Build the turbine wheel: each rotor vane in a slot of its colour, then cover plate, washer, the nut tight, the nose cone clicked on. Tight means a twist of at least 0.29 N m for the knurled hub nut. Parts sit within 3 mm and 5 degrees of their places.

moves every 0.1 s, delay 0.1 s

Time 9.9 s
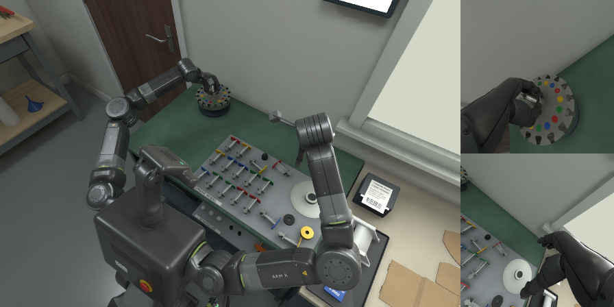C554 R555660368500600500552500585096t515488623i521606624m504606625r487607622l472604602e558660287 L474712491501600502442502419015t518449616i529422626m503416628r490457556l478458551e393680427

L497501499t500495498i494520496m502525494
L498501501t500498499i498506499m501509499
L499500503t500499499i500498500m500498500
L501500506t500499500i500497500m500497500
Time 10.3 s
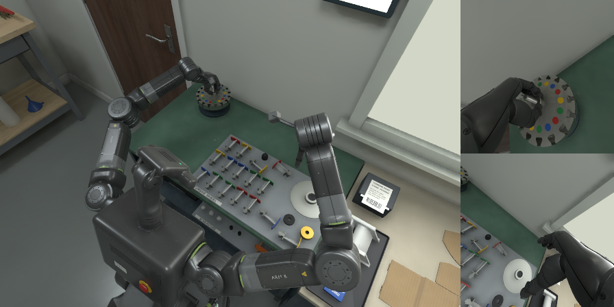C554 R555660368500600500552500585096t515488623i521606624m504606625r487607622l472604602e558660287 L475712491500600501442501419015t517451617i528424626m504418628r490457556l478458551e396680427

L503501508t500500499i500497500m500496500
L504503509t500500499i500497500m500496500
L504505508t499504500i500497499m500497499r500501501l500501501
L502506506t498515503i497502499m502502498r500501502l500500503
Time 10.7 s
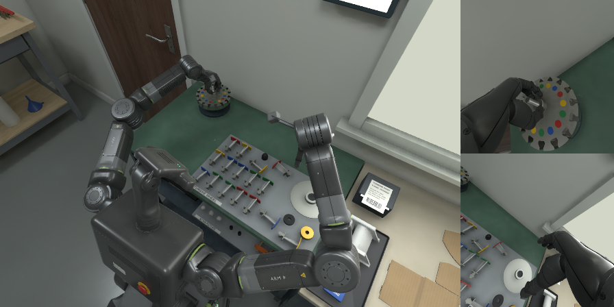C554 R554660368500600500552500585096t515488623i521606624m504606625r487607622l472604602e558660287 L476711493500600500442500418027t518459619i529420626m503414628r490457556l478458551e401680427

L500507504t497515505i495508499m503505497r500503510l501503508
Li496507500m502506498
L498502501500501500500t499506502i498506500m501506499
Li499505500m500505500
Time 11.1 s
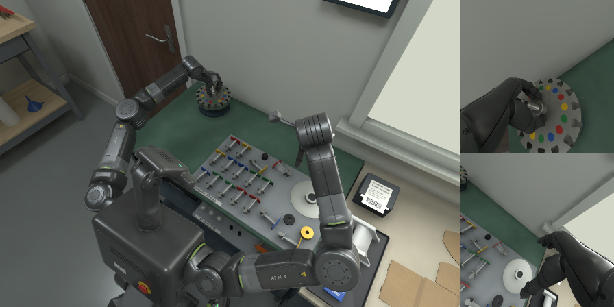C554 R555660368500600500552501585096t515488623i521606624m504606625r487607622l472604602e558660287 L477713495500600500442500418039t515476624i524425625m506418625r490460564l479461558e403681427

L498499498500500500500i500506500m500505500
L499499498500499500500i500505500m500505500
Lt500501500i500505500m500505500
Li500506500m500505500
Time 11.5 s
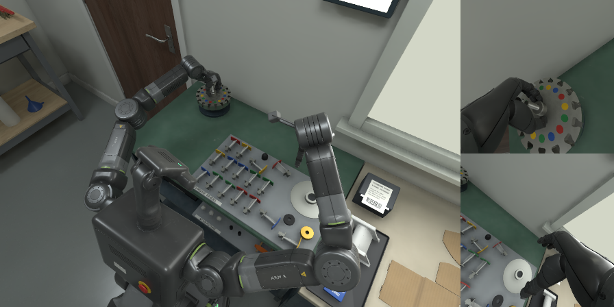C554 R555660368500600500552500585096t515488623i521606624m504606625r487607622l472604602e558660287 L477713495500600500442500419035t515478624i524432626m506424625r490460566l479461559e403681427

Li500506500m500505500
Li500501500m500505500
Lm500505500
Lm500505500
